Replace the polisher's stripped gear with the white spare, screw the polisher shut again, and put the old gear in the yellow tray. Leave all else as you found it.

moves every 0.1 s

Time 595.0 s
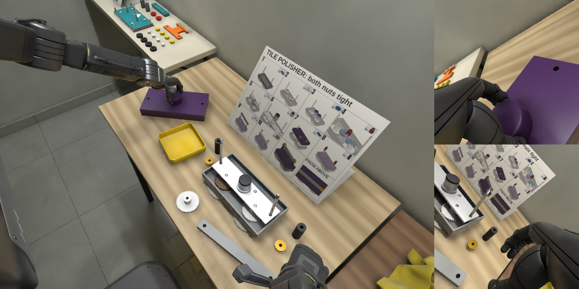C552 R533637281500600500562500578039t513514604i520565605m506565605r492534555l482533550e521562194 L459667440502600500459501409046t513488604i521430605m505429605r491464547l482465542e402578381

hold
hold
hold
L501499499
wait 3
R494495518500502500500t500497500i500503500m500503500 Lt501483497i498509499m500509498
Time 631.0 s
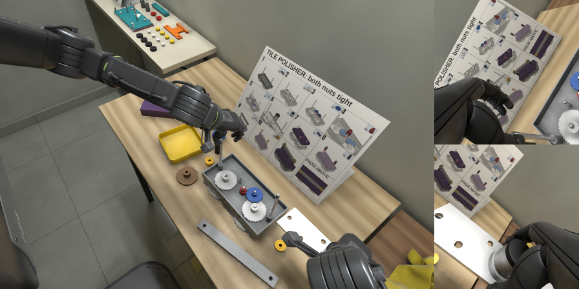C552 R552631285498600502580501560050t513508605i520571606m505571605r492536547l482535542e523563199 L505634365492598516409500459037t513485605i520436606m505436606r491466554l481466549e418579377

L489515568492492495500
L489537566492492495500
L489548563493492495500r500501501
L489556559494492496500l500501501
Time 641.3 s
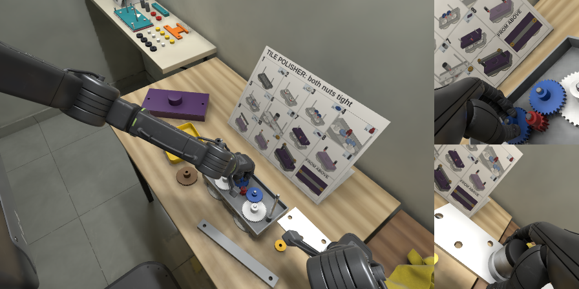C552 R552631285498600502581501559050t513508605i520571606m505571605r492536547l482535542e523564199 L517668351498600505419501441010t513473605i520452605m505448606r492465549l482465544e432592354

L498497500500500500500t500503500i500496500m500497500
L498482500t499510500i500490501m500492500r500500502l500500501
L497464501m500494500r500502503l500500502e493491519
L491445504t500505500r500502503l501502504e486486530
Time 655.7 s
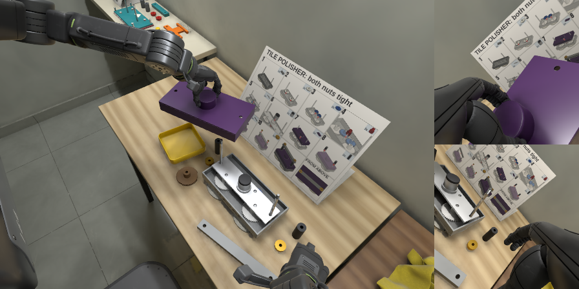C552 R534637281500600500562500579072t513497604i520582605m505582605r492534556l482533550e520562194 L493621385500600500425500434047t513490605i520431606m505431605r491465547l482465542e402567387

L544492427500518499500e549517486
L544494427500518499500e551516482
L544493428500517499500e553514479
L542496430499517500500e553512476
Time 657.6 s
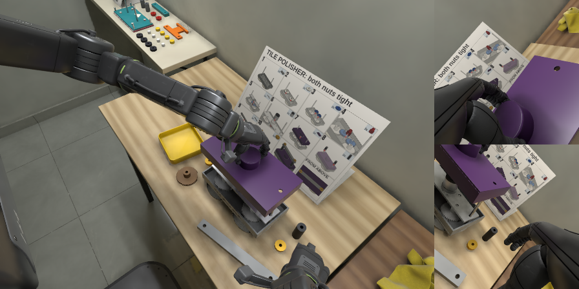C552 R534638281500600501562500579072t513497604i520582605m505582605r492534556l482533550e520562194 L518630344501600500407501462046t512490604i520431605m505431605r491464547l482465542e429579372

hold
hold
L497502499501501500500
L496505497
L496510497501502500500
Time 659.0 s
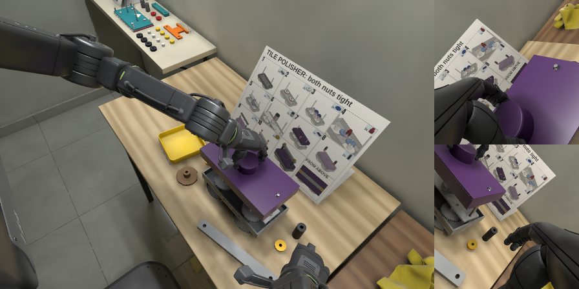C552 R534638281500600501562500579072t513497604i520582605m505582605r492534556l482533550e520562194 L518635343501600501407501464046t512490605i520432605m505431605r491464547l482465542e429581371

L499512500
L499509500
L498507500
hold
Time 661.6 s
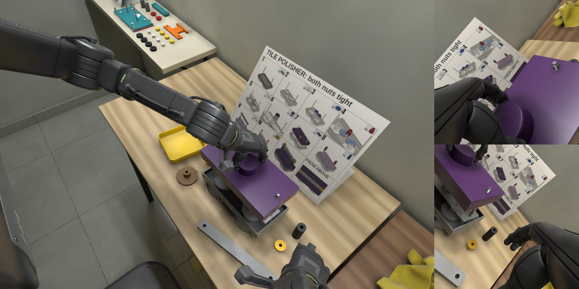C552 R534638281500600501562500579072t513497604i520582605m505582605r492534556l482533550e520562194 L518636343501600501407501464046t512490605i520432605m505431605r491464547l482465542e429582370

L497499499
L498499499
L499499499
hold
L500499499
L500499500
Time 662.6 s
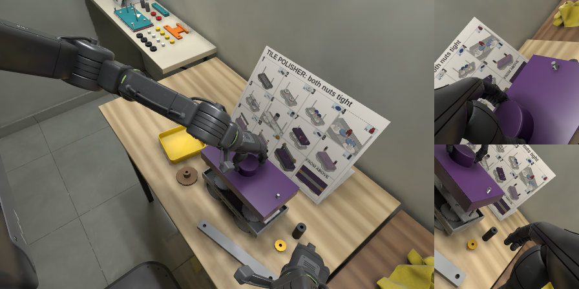C552 R534638281500600501562500579072t513497604i520582605m505582605r492534556l482533550e520562194 L518637343500600501407501464046t512490605i520432605m505431605r491464547l482465542e429582370

L498501500
hold
hold
hold
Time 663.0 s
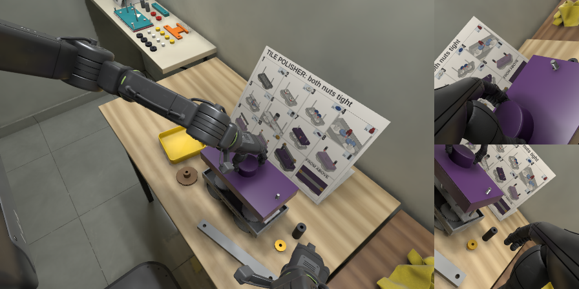C552 R534638281500600501562500579072t513497604i520582605m505582605r492534556l482533550e520562194 L518637343501600501407501464046t512490605i520432605m505431605r491464547l482465542e429582370

L498510500e502501499
L498521500e502504495
L499531501
L499535500
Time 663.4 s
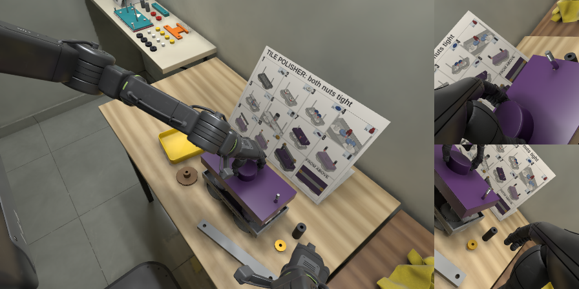C552 R534637281500600501562500579072t513497604i520582605m505582605r492534556l482533550e520562194 L518644343500600501407501464046t512490605i520432605m505431605r491464547l482465542e429583369

L499535500
L498532500
L498526500
L498519500
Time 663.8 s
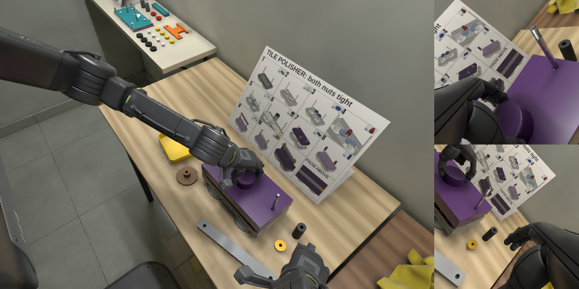C552 R534638281500600501562500579072t513497604i520582605m505582605r492534556l482533550e520562194 L518654343500600501407501464046t512490605i520432605m505431605r491464547l482465542e429586364

hold
hold
hold
hold
R507509515500502500500t500504500i500497500m500497500 L499500500t502482497i499509499m501508498
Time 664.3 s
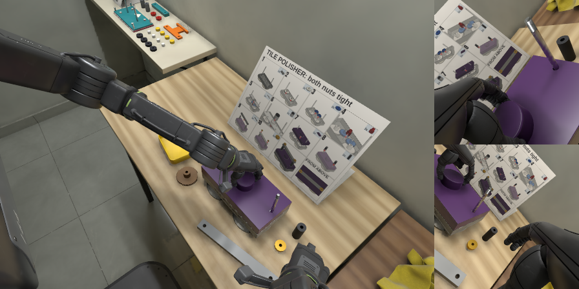C552 R534638281500600501562500579072t513497604i520582605m505582605r492534556l482533550e520562194 L518656343500600501407501464046t512490605i520432605m505431605r491464547l482465542e430587363

R516519530500504500500t500509500i500491500m500492500 L499500500500501500500t501494500i499503500m500503500
R524528546500505500500t500513500i500487500m500488500e508532547 Lt500501500i500499500m500499500
R529533554500506500500t500512500i500488500m500488500 L499500501500500500500t500501500i500499500m500499500
R531535559500506499500t500503500i500498500m500499500 Lt500501500i500498500m500498500
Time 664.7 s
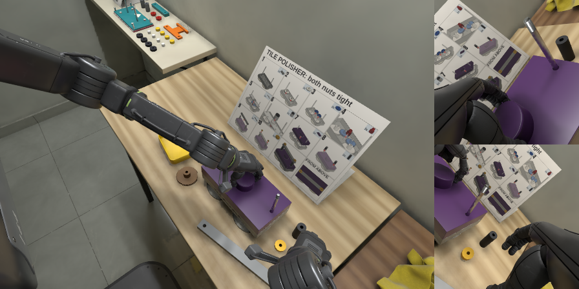C552 R540645292499600500565500576049t513509604i520569605m505571605r492534556l482533550e522571205 L518656343500600501406501465050t512493605i520430605m505430605r491464547l482465542e430587363

R532535559500506499500t500513499i499494500m500494499r500500498l500500498 L498497502t500502500i500498500m500498500
R529532554500506499500t500503500i500497500m500496500r500500499l500500499 L496483505t500505500i500495500m500495500r500501501l500500501
R524527547500505499500t500508499i500494500m500494499 L493466512500499500500t500509500i500492500m500492500l500501503e493487521
R515517532t500497500i500499500m500499500r500500501l500500501 L486452526500498500500t500506500m500494500r500502505l500502505e484479532
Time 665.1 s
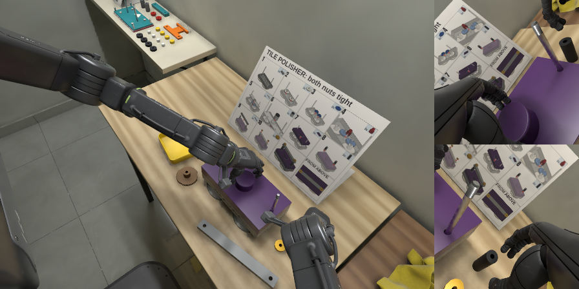C552 R550656309499600500570501572037t513516604i520565605m505565605r492534555l482533549e522580225 L517652345500600501407501464060t512497605i520425605m505425606r491465548l482466543e429586366

R508508518 L480446540500496500500r500501504l500501503e476473539
Ri500501500m500500501 L474446553499495500500i500499500e469469542
L471453559499495500500r500500502l501500501e465468539
L470477562499495500500
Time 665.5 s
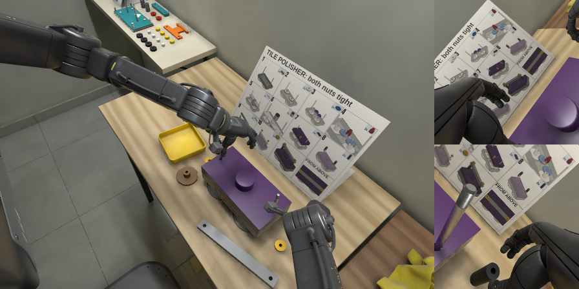C552 R553658314499600500571500571039t513513604i520565605m505565606r492534556l482533550e522581230 L511636359501600501408501460067t512501605i520421605m505422605r491466552l481467547e420578378

L471506561499495500500r500500502
L474537555500496500500r500500502l500500501
L477556547500496500500t500499500l500500501
L481562539r500500502l500500501
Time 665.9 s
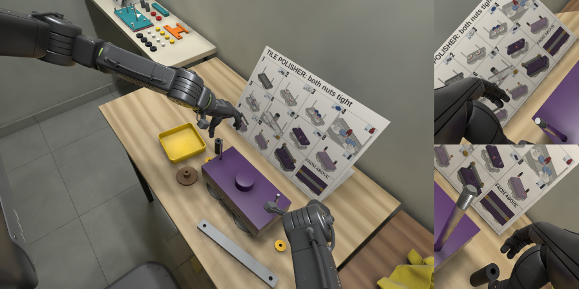C552 R553658314500600500571500571039t513513604i520565605m505565606r492534556l482533550e521581231 L503643377501600500410501456067t512501605i520421605m505422605r492466554l482467548e411575382

L484557531500498500500l500500501
L489540520l500500501e504509492
hold
Ll501500501
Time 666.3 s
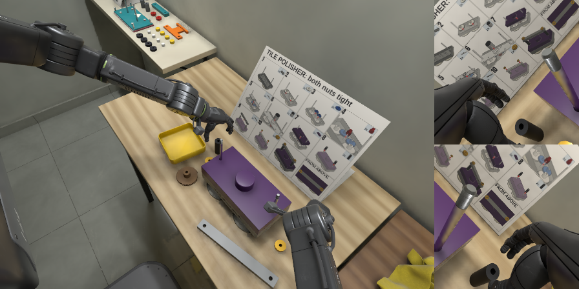C552 R553658314500600500571500571039t513513604i520565605m505565606r492534556l482533550e521581230 L500657385500600500411500454066t512500605i520421605m505422605r492466555l482467549e411579379

L498502500
hold
L499500499
R499501499 L499502499t500498500i500503500m500502500
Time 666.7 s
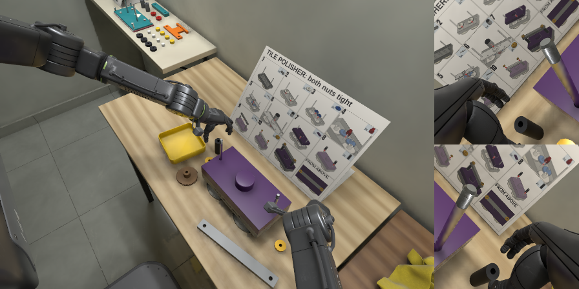C552 R553658314500600500571500571039t513513604i520565605m505565606r492534556l482533550e521581230 L499658386501600500411501454066t512500605i520421605m505422605r492466556l482467550e411579379

R499511499 L500511499500499500500t500492500i500509500m500508500
R499521498500501500500 L500521498t500489500i500512500m500512500
R499526498 L500525498t500489500i500510500m500511500
R499524499 L500523498t500495500i500503500m500502499r500500499
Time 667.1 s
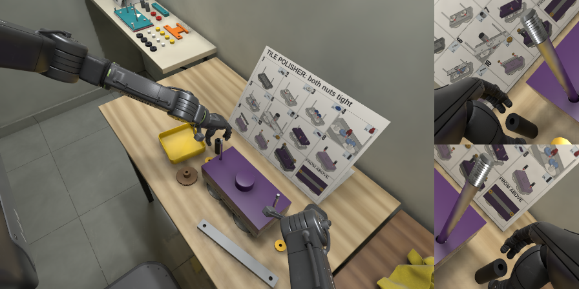C552 R553664314500600500571500570039t513513604i520565605m505565606r492534556l482533550e520583232 L500664385500600500412500453043t513489605i520433605m505433606r492466556l482467550e413581376

R499515499 L499515499t500501500i500501500m500502500r500501500
R499508499 L499508499t500501500i500501500m500501500r500501500
Lt501491499i500505499m500506499r500500499l500500499
Lt500498500i500501500m500501500r500499500l500501500
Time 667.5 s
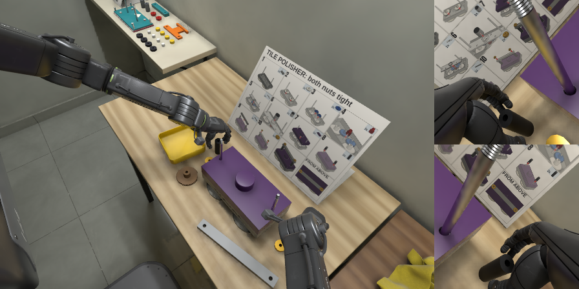C552 R553667314500600500571500570039t513513604i520565605m505565606r492534556l482533550e518585234 L499667385500600500412500453037t513485604i520436605m505436605r492467555l482467550e414583374

Lt500495500i500503500m500502500l500501500
Lt500502500i500499500m500498500r500500501l500500501
Li500499500m500499500
Lt500502500
L500499499
L500499498
hold
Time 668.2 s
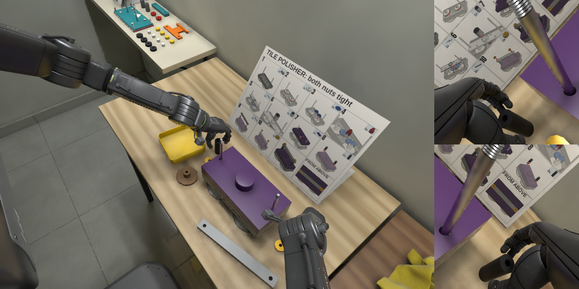C552 R553667314500600500571500570039t513513604i520565605m505565606r492534556l482533550e518585234 L500667385500600500412500453039t513486605i520435605m505435605r492466556l482467550e415583374

hold
hold
Rt500503500i500497500m500496499 Lt500497500i500502500m500502500
Rt500505500i500495500m500494499 Lt500495500i500505500m500505500
Ri500495500 Lt500495500
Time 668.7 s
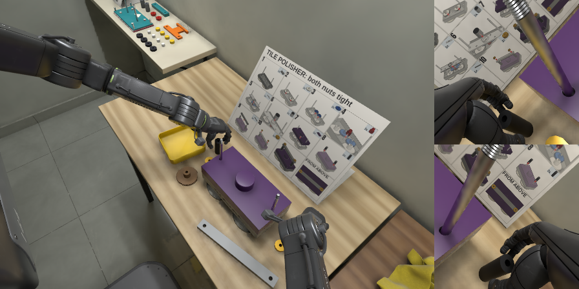C552 R553667314500600500571500570034t513515604i520562605m505562605r492534556l482533550e518585234 L500667385500600500412500453035t513484605i520437605m505437605r492466556l482467550e415583374

Rt500504500i500495500m500495500 Lt500495500i500505500m500505500
Rt500504500i500495500m500496500 Lt500496500i500504500m500505500
Ri500495500m500496500 Lt500496500i500504500m500505500
Rt500504500i500495500m500496500 Lt500496500i500504500m500505500
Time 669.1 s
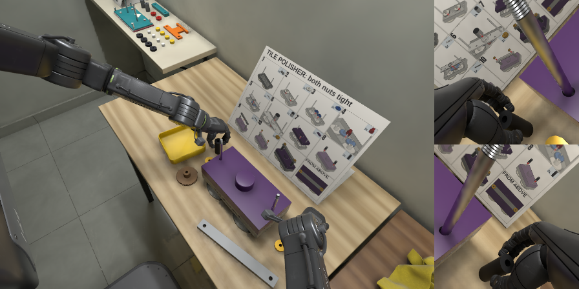C552 R553667314500600500571500570024t513520604i520556605m505556605r492534556l482533550e518585234 L500667385500600500412500453024t513479605i520443605m505443605r492466556l482467550e415583374

Rt500504500i500495500m500496500 Lt500495500i500504500m500505500
Rt500504500i500495500m500496500 Li500504500m500505500
Rt500499500m500498500 Lt499501500i500504500m501500500
Rt500505499i500498499m500498499r500500499 Li500504500m500499499
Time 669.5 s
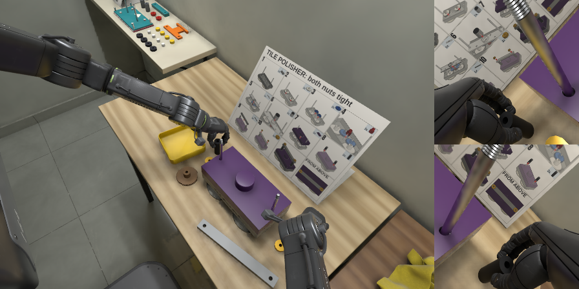C552 R553667314500600500571500570019t513521605i520552606m505553605r492534556l482533550e518585234 L500667385500600500412500453018t513477605i520447605m505446606r492466556l482467550e415583374

Rt501512497i499496498m500496498r500500497l500500498 Li500505500
Rt501517495i499495497m500495497 Li500505500
R499499500t501515496i499494498 Lt501493499i500501500m500503500r500500499l500500499
R499497500i499492498m499493498r500500498l501500498 L500497500t501489498i499501499m500504499r500500497l500500498
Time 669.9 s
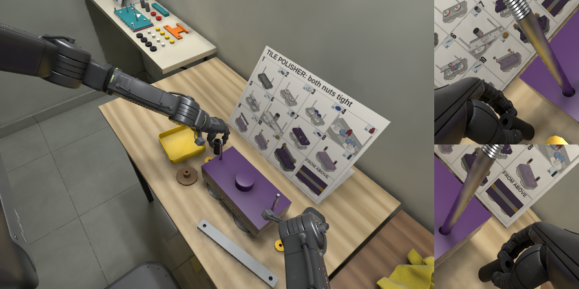C552 R553668314500600500571500570016t513524604i520552605m506553605r492534553l482533548e518585234 L500667385500600500412500453018t512479605i520450606m505445605r492466556l482467550e415583374

R499490500r500500498 L499490499
R499481499r500500498l501500498e508491494 L499482499t501491498i499504498m500504499l501500498
R499473499t501514496m500493497r500500498l500500498e511488490 L499474499t501490497i499506498m500506498r500500498l501499498
R499470499e512487489 L499471499t501489497i499507498r500500498
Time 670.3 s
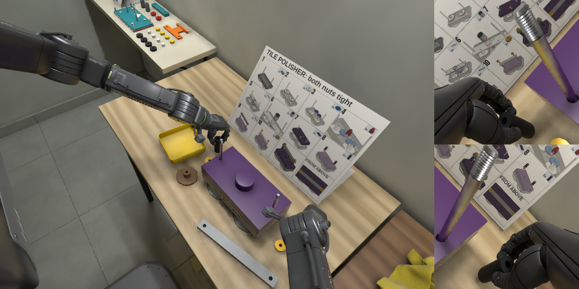C552 R553663314500600500572500570016t513524604i520551605m505553605r492534551l483533546e520583232 L500663385501600500412501453016t513476605i520449605m505446605r492466553l482467548e413582376

R499477499r500500498l500500498e509490492 L499477499i499506498m500506498r500500498l500500498
R499486499 Lr500500498l500500498
Lr500500498
Rr499501499l500501499
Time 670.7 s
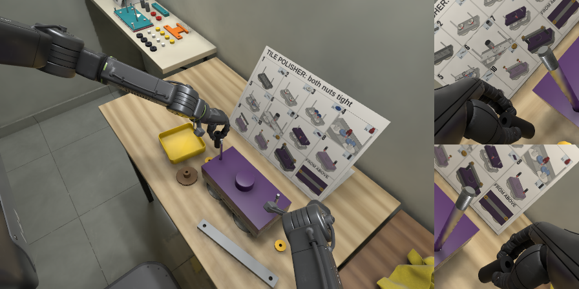C552 R553657314500600500571500570016t513524604i520551605m505553605r492534549l482533544e522581230 L500658385501600500412501453016t513476605i520450605m505446605r492466550l482467545e411580378

Lr500499498l500499498
hold
R498496500500499499500 L499495498500501500500
R492478503500495499500r500501499l500501499 L501478491501504500500
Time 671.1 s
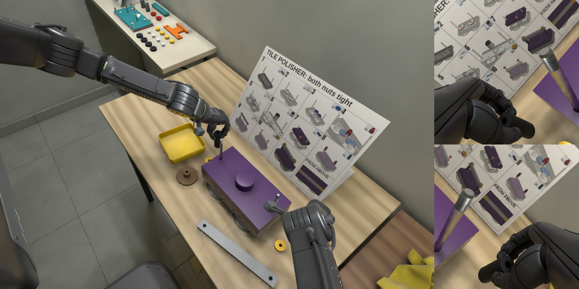C552 R552657314500600500571500570016t513524604i520551605m505553605r491535548l482534543e522581230 L500657385500600500411500454016t513476605i520450605m505446605r492465548l482466544e411579379

R484457508500491499500 L502456483501509501500r500499499l500499499e495480516
R477437511500487500500 L504437474502513500500e493472521
R472427513500484500500 L504426470502516500500t501487496i499506498m499507497
R470424514500482500500 L504423466502518501500t501486496i499507498r499499499
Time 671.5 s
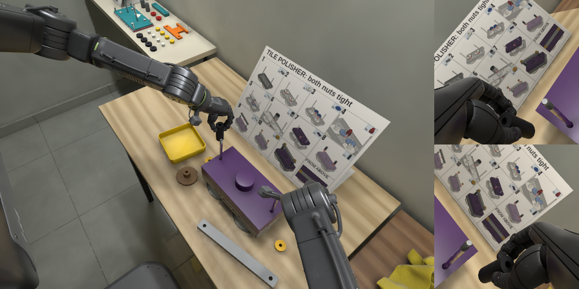C552 R546638318501600500561499579016t513524604i520551605m505553605r492535547l482535543e526575226 L501638378501600502406502466015t513476605i520450605m505446605r492465547l482465543e409572384

R468429515500481500500 L504428464502519501500t502484495m500508497
R469446515500481500500 L504445465502519501500
R471466514500482500500e510484508 L504465467502517501500
R479483510499487500500 L503482477501512501500
